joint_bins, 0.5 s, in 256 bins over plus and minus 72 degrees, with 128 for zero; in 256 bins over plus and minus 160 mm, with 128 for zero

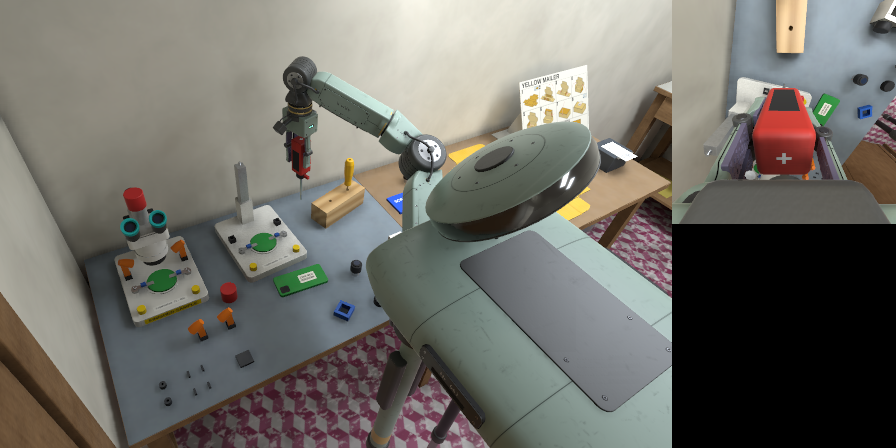R joints 41 116 -75 75 -67 110 -65, 760 17 295, 0 0 -100, -96 -29 0, 41. Torso joints 620. Base. Camera -162 492 1036, 60 -40 -69, -50 -86 6

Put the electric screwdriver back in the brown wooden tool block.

144 121 127 127 120 126 110 68 128 128 128 128
